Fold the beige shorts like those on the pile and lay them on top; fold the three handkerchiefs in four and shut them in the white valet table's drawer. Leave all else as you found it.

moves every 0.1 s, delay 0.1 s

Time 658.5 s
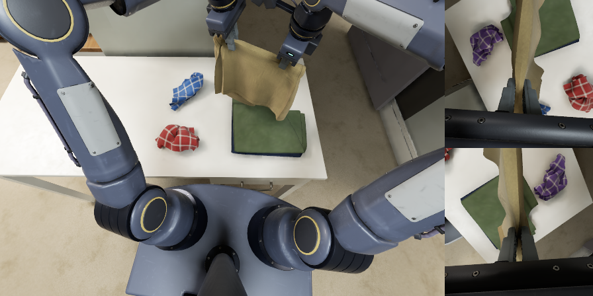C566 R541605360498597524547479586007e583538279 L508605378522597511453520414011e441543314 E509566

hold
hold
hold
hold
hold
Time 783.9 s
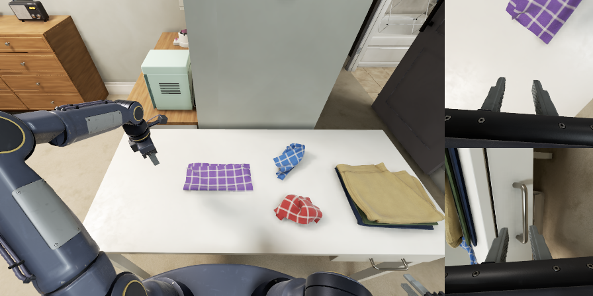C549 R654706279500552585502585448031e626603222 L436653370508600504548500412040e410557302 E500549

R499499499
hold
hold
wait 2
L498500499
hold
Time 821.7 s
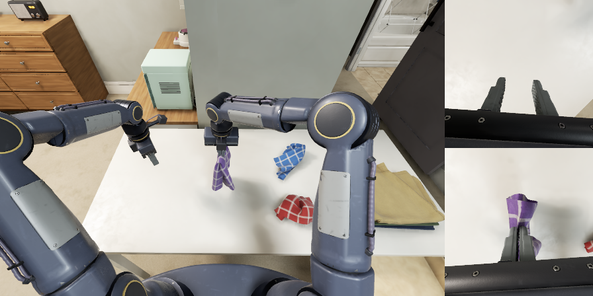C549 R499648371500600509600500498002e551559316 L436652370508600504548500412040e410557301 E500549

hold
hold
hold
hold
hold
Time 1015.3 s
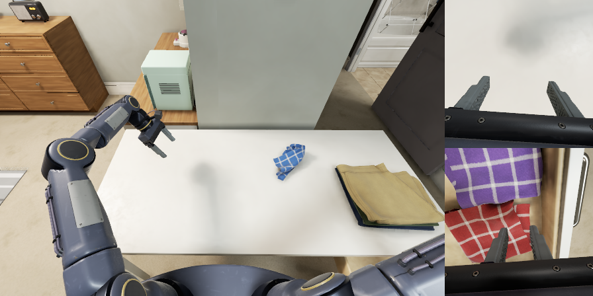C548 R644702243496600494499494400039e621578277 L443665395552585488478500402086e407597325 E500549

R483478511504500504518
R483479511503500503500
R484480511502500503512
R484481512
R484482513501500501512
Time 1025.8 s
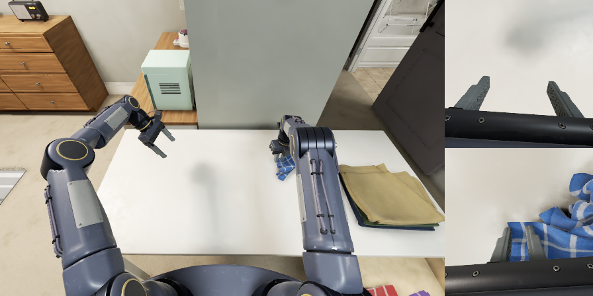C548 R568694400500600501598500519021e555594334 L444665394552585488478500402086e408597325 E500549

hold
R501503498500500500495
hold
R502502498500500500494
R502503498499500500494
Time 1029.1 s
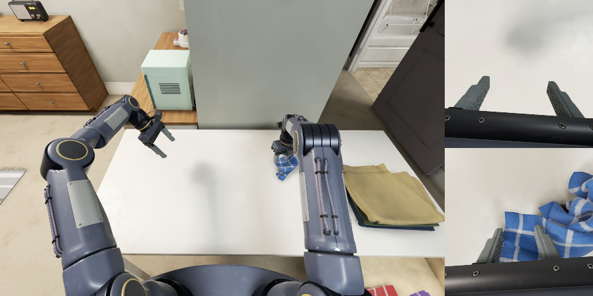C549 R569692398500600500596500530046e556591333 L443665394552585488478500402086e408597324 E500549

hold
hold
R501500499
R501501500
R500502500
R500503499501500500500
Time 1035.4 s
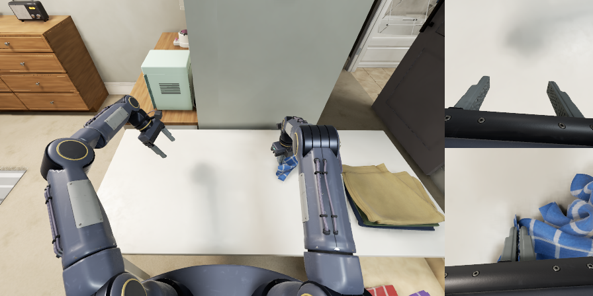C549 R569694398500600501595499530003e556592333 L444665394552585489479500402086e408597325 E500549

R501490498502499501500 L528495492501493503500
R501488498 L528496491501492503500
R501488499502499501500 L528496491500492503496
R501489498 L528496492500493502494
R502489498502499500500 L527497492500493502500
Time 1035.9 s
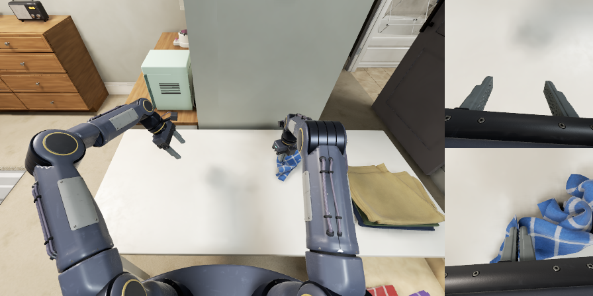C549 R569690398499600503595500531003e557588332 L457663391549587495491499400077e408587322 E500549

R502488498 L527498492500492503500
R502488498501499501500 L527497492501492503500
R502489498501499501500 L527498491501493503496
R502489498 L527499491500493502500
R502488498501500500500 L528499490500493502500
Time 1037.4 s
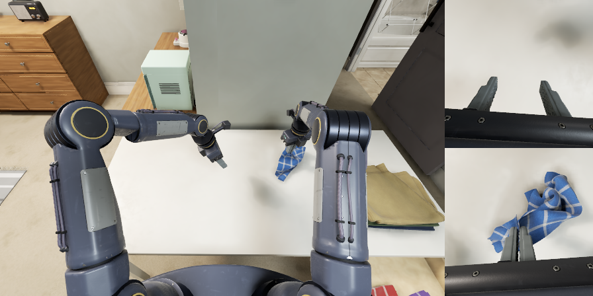C548 R574672396498600506594500533003e560575326 L501662377537592512532500405063e432567320 E500549

R505488497 L527500490500493501500
R506488497501499500500 L526500491500494501500
R507488497501498501500 L527500491
R507489497502498501500 L527501491500499501500
R507488496502497501500 L528502491
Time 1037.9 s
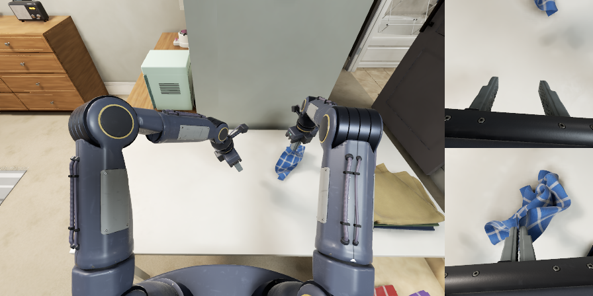C548 R577666395497600507594501534003e562571323 L515663372534593515541500409060e446564320 E500549

R507489495502497501500 L527503492
R508488496502497501500 L527504492
R508488496502497501500 L527504492
R508487495502497500500 L527505492
R508489494502498500500 L525505493
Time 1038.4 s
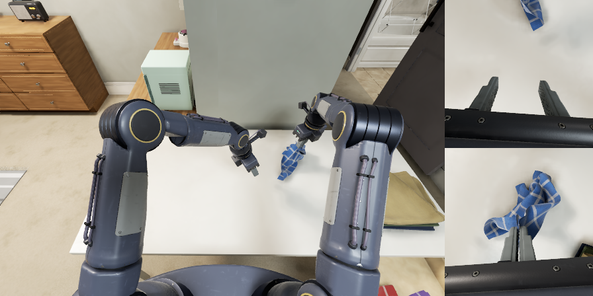C548 R581661393495599511592501539003e566567319 L529665368534593515541500409060e458565320 E500549

R505492496 L516503495
hold
R499499499500499500500
R499499499
hold
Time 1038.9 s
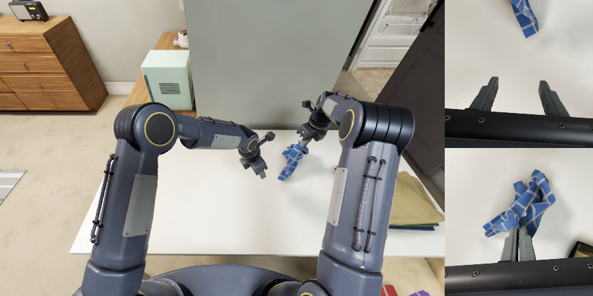C548 R584658392494599512591500541003e568565317 L536666367534593515541500409060e464566320 E500549

hold
hold
R498499499 L498499499
R497499499 L497499499
hold
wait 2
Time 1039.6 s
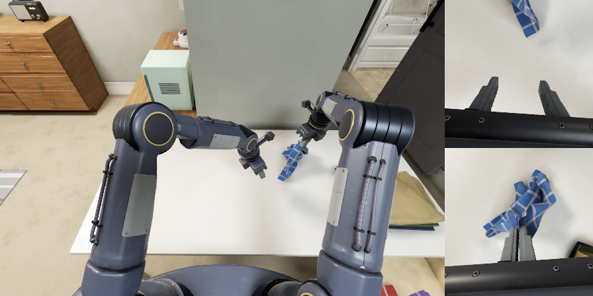C548 R583658392494599512591500541003e568565317 L535666367534593515541500409060e463566320 E500549

R500499500499500503500 L507501500499497501497
R501498500497499505500 L515503502499494502500
R502499500495498506500 L519505502499493502500
R501499500495498506500 L518505502498494502494
R500499500495499507500 L516506503498493503500
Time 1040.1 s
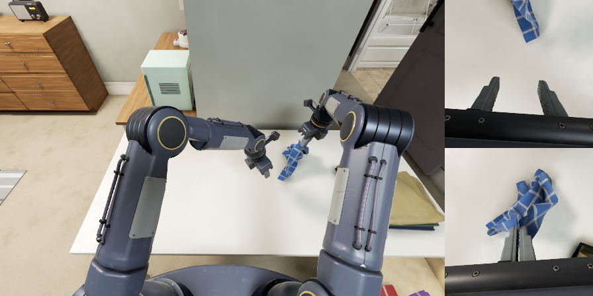C548 R584658392488599508590508542003e570568319 L540668367531594516547500412057e470568320 E500549

R500499500495499507500 L516507503498493503500
R500499499495498506500 L516507502499493502500
R499498499495498506500 L515507503499493502496
R499498499496499506500 L514507503499494502500
R499499499495499507500 L514508503498494502500
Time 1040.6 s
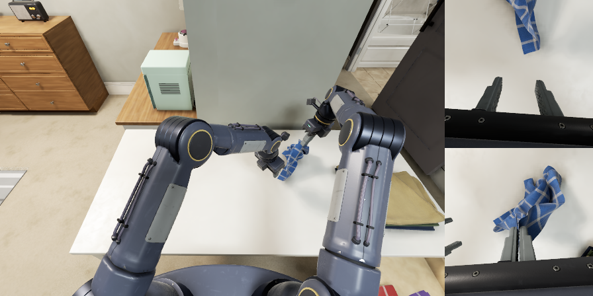C548 R584658393476597498587522543003e575577323 L549672369524596516558499418049e482575319 E500549

R498499499495499507500 L514509503498493503500
R499499498496498506500 L514509503499493503497
R498498497496498505500 L513509502499494502500
R498498497497499504500 L513509503499496501500
L513510504
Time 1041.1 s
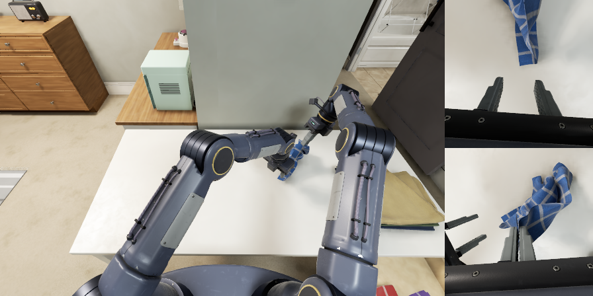C548 R584658393466593490583535543003e578587326 L557677371517597515567500426046e492584318 E500549

L514511504
R499499498 L513512504
L512513504
L510514504
L509515504
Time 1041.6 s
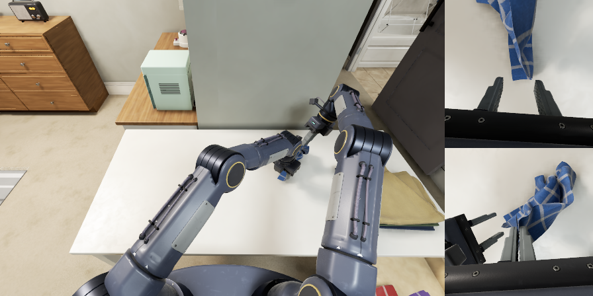C548 R584658393464593489582537543003e578588326 L564683374517597515568500427046e498597318 E500549

L505516503
L503516503
L501509501
hold
L499499499
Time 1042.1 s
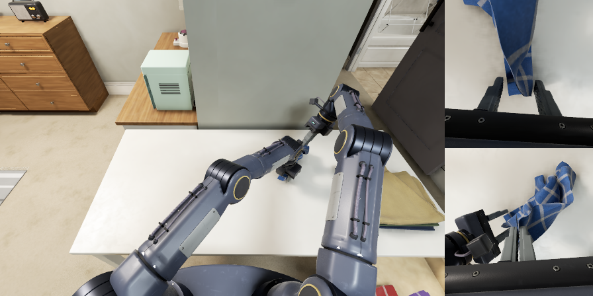C549 R584658393464593489582537543003e578588326 L568691376517597515568500427046e502608318 E500549

hold
hold
L498500499
L498502499500499500500
L498503498
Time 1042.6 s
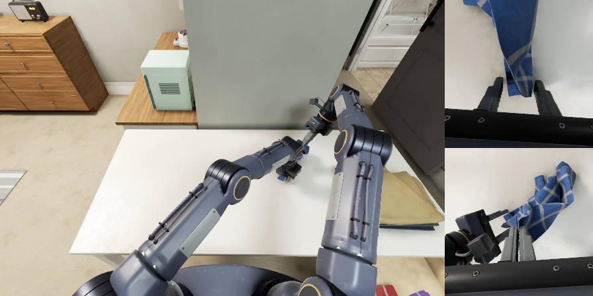C548 R584658393464593489582537543003e578588326 L568692376517597515568500427046e502608318 E500549

L498504498
L498504499
L498504499
L499503499501500500500
L499499499500500500500
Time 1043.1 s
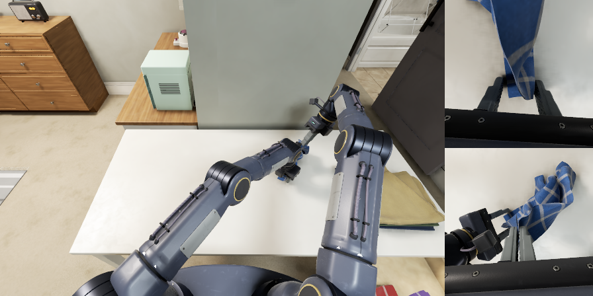C548 R584658393464593489582537543003e578588326 L567694376517597515569500427046e502610318 E500549

L499499499500500500500
hold
hold
hold
hold
L497497496500499500500
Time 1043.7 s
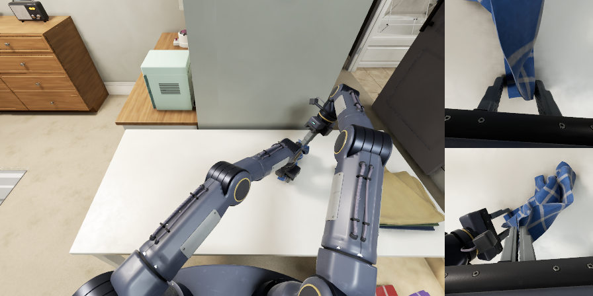C548 R584658393464593489582537543003e578588326 L567694376516597515569500427046e502610318 E500549

L496495494500497500500
L495494493501496500500
L494495493500496500500
L494495494500496500500
L494495494500496500500
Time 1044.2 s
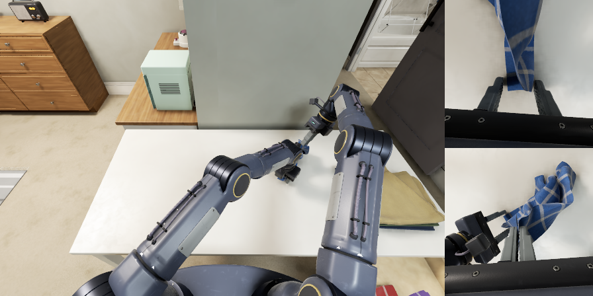C548 R584658393464593489582537543003e578588326 L566693374516597517572500430046e501604317 E500549

L494496493500497500500
L493495493500498500497
L493495493
L494495492500500500495
L494496492
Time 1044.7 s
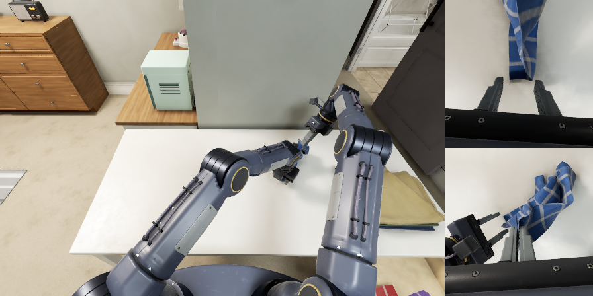C548 R584658393464593489582537543003e578588326 L563691371515597517575500434046e500597317 E500549

L494496493
L494497495500500500497
L494498497500500500487
L493499501
L494499504
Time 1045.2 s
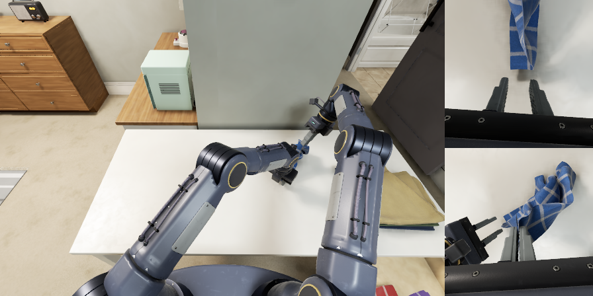C548 R584658393464593489582537543003e578588326 L560690368514597517575500434028e498592317 E500549

L498499505
L501499505
L504500505
L505500505
L506500504
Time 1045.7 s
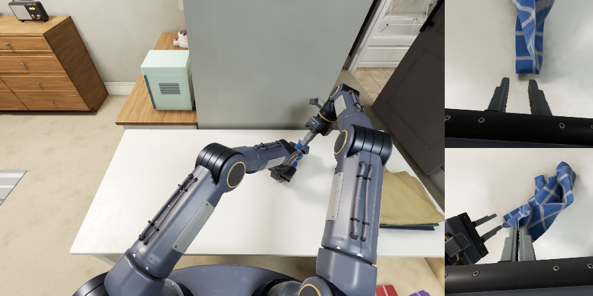C548 R584658393464593489582537543003e578588326 L560689371514597517575500434028e498594318 E500549

L506500505
L505501504
L505500505
L505500505
L506500504500500500504
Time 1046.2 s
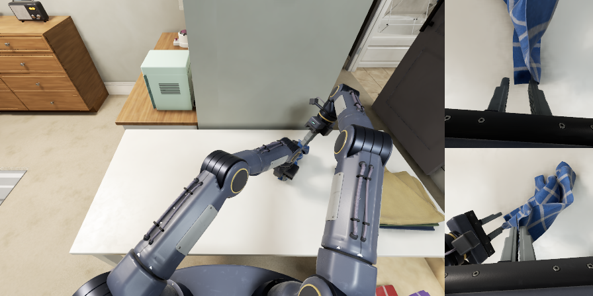C548 R584658393464593489582537543003e578588326 L564690374514598517575500434028e500601318 E500549

L505501501
L505502499501500500508
L504503498
L502503497
L500502497
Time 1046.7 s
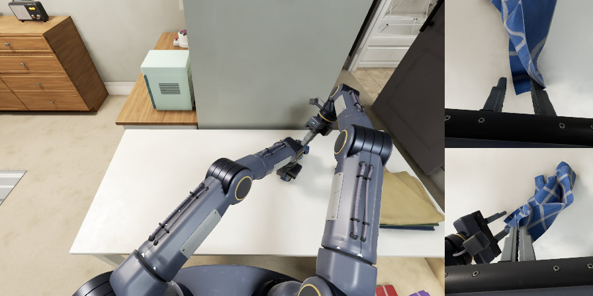C548 R584658393464593489582537543003e578588326 L567691376514597517575501434036e503607317 E500549

L499500498500500499500
hold
L499498499
hold
L499499499
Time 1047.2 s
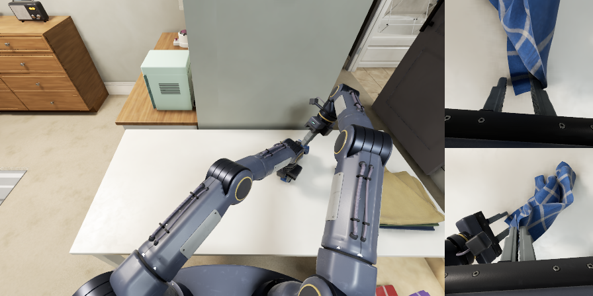C548 R584658393464593489582537543003e578588326 L567692375515597517576500434036e503607317 E500549

L499501499
L499502499
L499503499
L499503499
L498503499
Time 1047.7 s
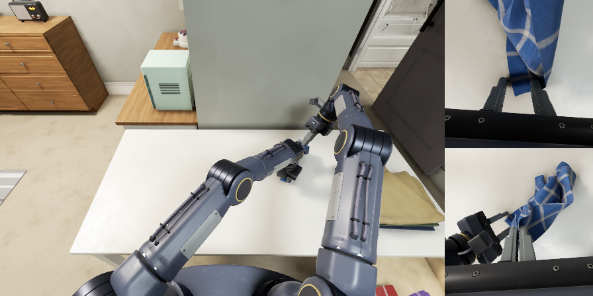C548 R584658393464593489582537543003e578588326 L568693375515597517575500434036e503608317 E500549

L498502499
L498504499
L499499499
hold
hold
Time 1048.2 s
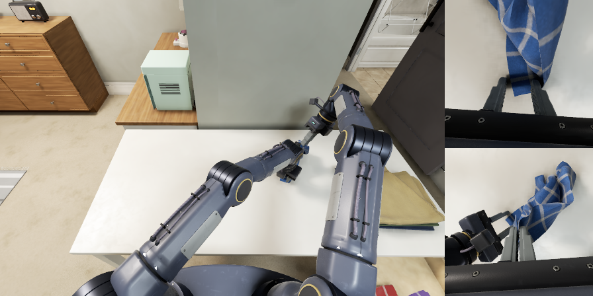C548 R584658393464593489582537543003e578588327 L568694375515597517575500434036e503609317 E500549

hold
L498499498
hold
hold
L499501499
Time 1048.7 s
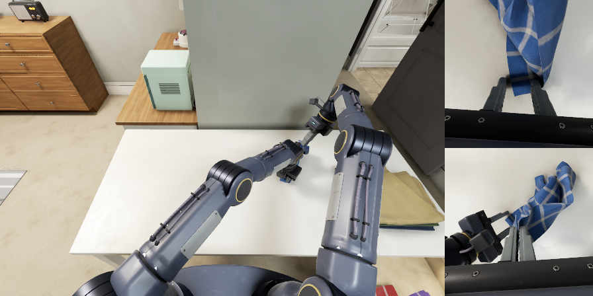C548 R584658393464593489582537543003e578588326 L567694375515597517576500434036e503608317 E500549

L499502499
hold
L498503498
hold
L498502498500499500496
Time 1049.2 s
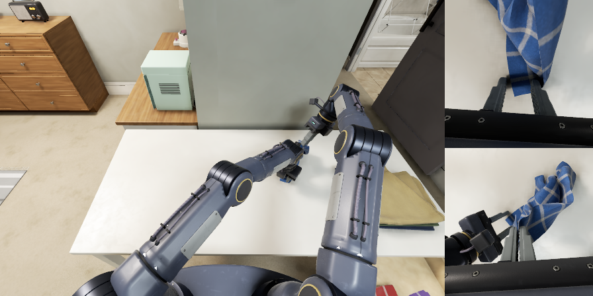C548 R584658393464593489582537543003e578588327 L568694375515597517575500434036e503609317 E500549

hold
L498502499500500501500
hold
hold
hold
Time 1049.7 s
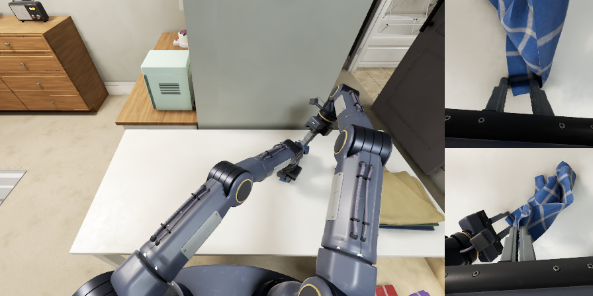C548 R584658393464593489582537543003e578588327 L568694376515597517576500435032e503609317 E500549

L498502498500500500496
hold
L498503498500500500496
hold
L498502499500500501495
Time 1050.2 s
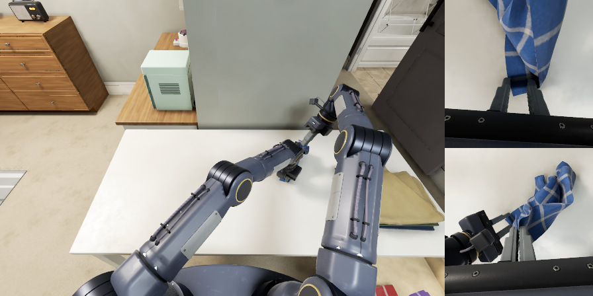C548 R584658393464593489582537543003e578588327 L568694375515597517576499435024e503609317 E500549

hold
hold
hold
L498502498500500500496
hold
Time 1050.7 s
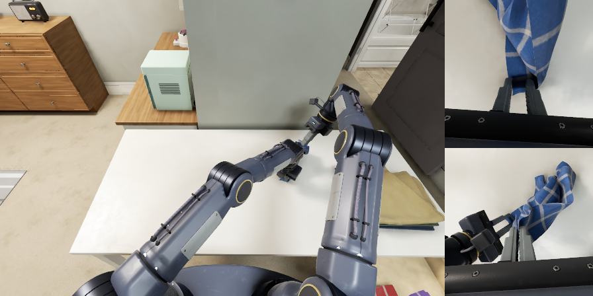C548 R584658393464593489582537543003e578588327 L568694375515597517576500435016e504610317 E500549

hold
hold
L498502499500500500496
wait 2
L498502498
L498502498500500500494
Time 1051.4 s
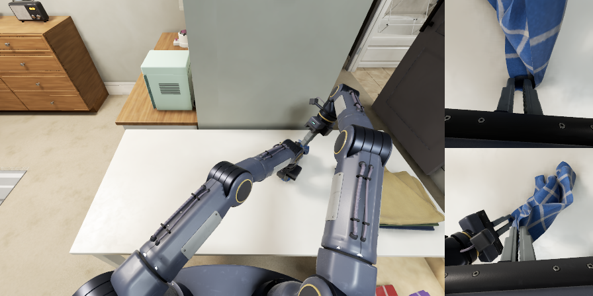C548 R584658393464593489582537543003e578588327 L568694376515597517576499435012e503610317 E500549

L498502498500500500494
L498502499500500500495
hold
hold
hold
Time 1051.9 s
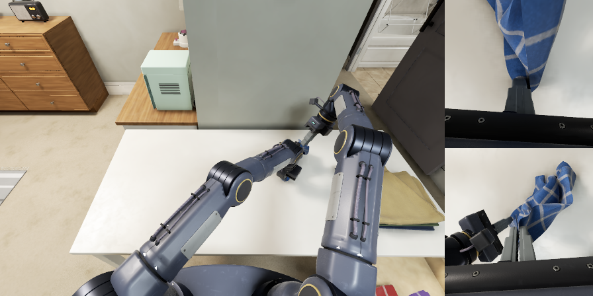C548 R584658393464593489582537543003e578588327 L568694376515597517576499435000e503609317 E500549

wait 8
L493487496502505500500
R498498499499500500500 L487472493503510499510
R498495498 L482466492503512497509
R498494498 L477471490502512497516
R498491500 L473475490502512497500
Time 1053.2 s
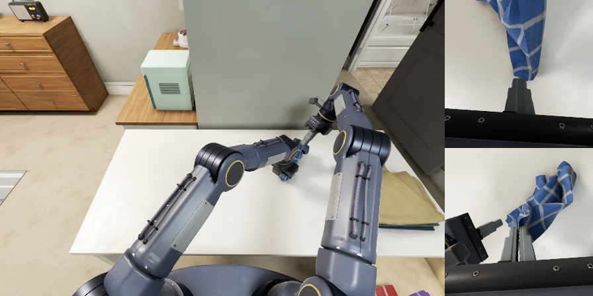C548 R584657393464593488582538543003e578589327 L563685373519597518568500427000e497594318 E500549

R498488501 L470477489502512497522
R498485500 L466480489502512497500
R498483500 L463482489501512497525
R498480501 L461483490501512497500
R498480502 L461485491501512497507
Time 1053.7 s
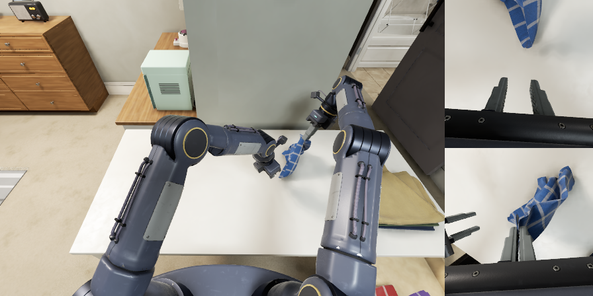C548 R584650394464593488582537543003e578589327 L545673368529594516548500412033e478574320 E500549

R498481501 L461486492501512498500
R497481501501500499500 L462487493501511498504
R497479502504502497500 L462488494501508498500
R496477502506503495500 L462489495500505498503
R495476501507504494500 L462489495500504499500
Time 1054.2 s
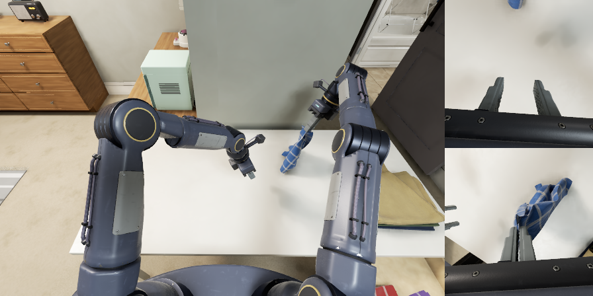C549 R583640396467594492584534542003e577587327 L525667365536593512531501405047e455565320 E500549

R493475502508504494500 L461489496500504499503
R491473503508504494500 L460490497500504499500
R490472503507504494500 L460491498500504499503
R489472503507504493500 L460492498500504499500
R488473502508504493500 L460492497500504499504
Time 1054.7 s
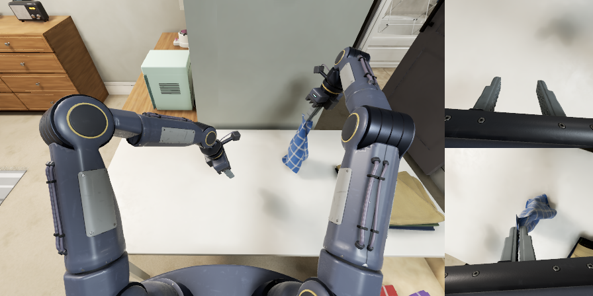C548 R580628398476597505590520540003e572569319 L507662364538592510525501403053e436561317 E500549

R486474502508504494500 L460492498500504499500
R486476502507504494500 L461493499500504499503
R485478502507504494500 L461495498500504499500
R484480502507504494500 L460495498500503499504
R480482501507504497500 L459495499
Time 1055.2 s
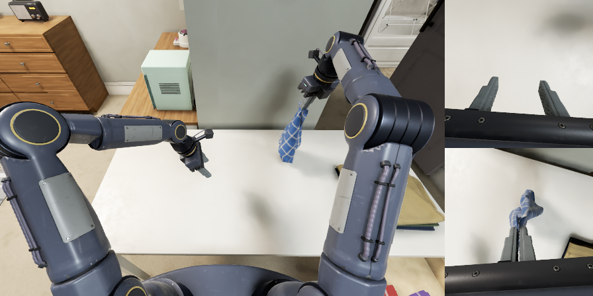C548 R573615399488597519594504534003e565557311 L486658363540591507517500402060e419561310 E500549

R476484501506503500500 L458496500500501500504
R471484500505503501500 L456496502
R467484499505503501500 L456496502500500500503
R462485499505504502500 L455496502
R460486499505504502500 L457497502500500500504
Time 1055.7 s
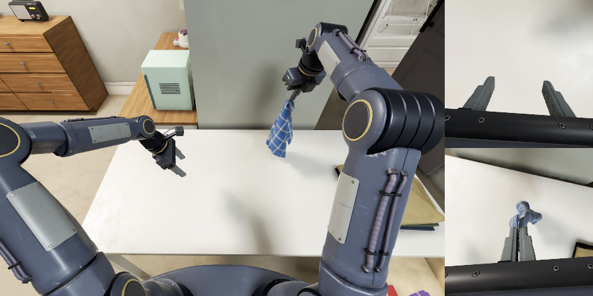C548 R558606400492595531596499528003e559550304 L461656364541591507516500401071e406561302 E500549

R457488498505503502500 L458497503
R457490498505503501500e479493491 L460498502500500500504
R457491499506504502500 L463498502
R458494499505504502500 L469498502
R461497498504502501500 L474498501
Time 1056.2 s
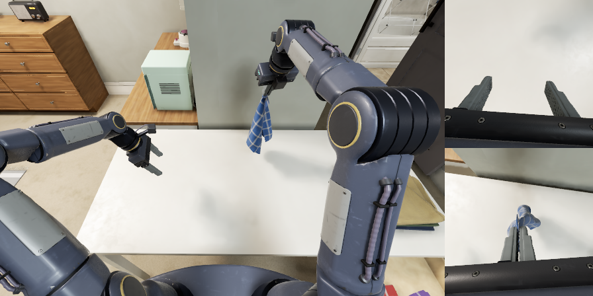C548 R535600401491591540598500521003e549545299 L440655366541591507516500401079e399563296 E500549

R461498498 L477499500
R462498499501500500500 L480499499
R461499499 L482499499
R461500499 L483499500
R461499499 L484499499
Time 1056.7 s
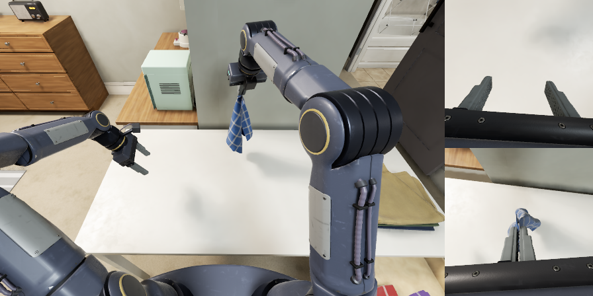C548 R514600401492590543598500520003e539546299 L428655367541591507516500401079e395564294 E500549

R461499499 L486499499
R462499499 L488499499
R461499500 L491499498
R463499499 L494499499
R478500499
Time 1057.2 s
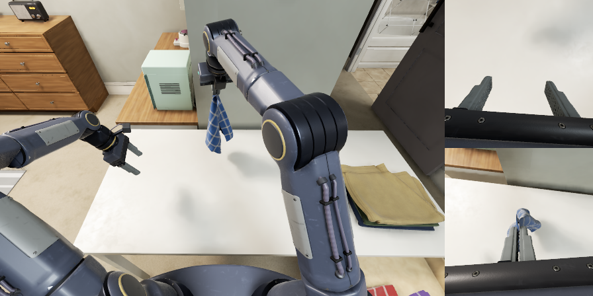C548 R493600401492590543598500520003e528551303 L421655367541591507516500401079e394566293 E500549

L500499499
R502499499
hold
hold
hold
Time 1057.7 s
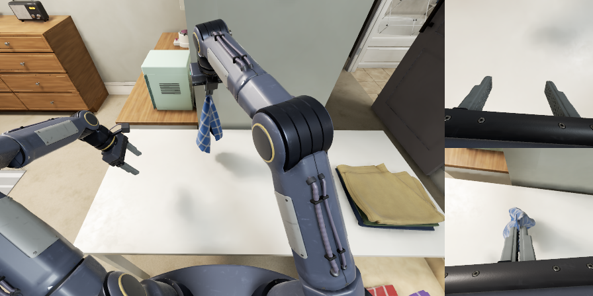C548 R489600401491590543598500520003e524553304 L421655367541591507516500401079e393566293 E500549

R502499499 L502500499
R503499499
L502499499
hold
hold
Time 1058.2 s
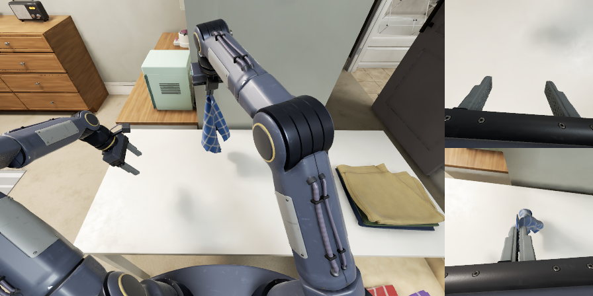C548 R489600401491590543598500520003e525553304 L421655367541591507516500401079e393566293 E500549

hold
hold
hold
hold
hold
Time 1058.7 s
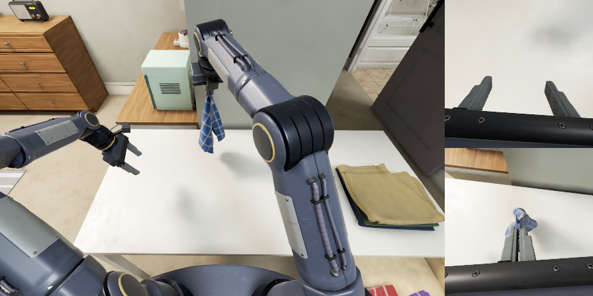C548 R489600401491590543598500520003e525553304 L421655367541591507516500401079e393566293 E500549

hold
hold
hold
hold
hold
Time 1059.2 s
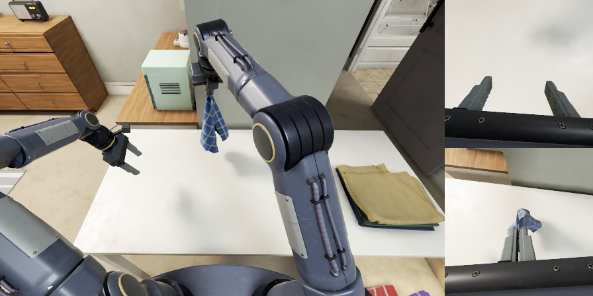C548 R489600401491590543598500520003e525553304 L421655367541591507516500401079e393566293 E500549

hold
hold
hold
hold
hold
